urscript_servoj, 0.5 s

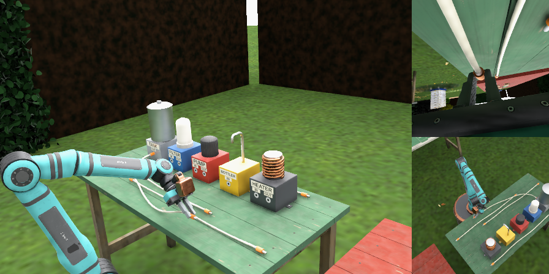R joints 19 -23 135 -52 67 98, 353 -274 71, -9 -74 -67, 99 -12 -1, 16. Camera -645 -1195 882, 73 59 -33, 61 -79 -7
servoj([0.3392, -0.4101, 2.3630, -0.9106, 1.1621, 1.7190])
rq_move(218)

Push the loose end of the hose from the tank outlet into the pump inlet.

servoj([0.0849, -0.4461, 2.3284, -0.8883, 1.0675, 1.5368])
rq_move(254)
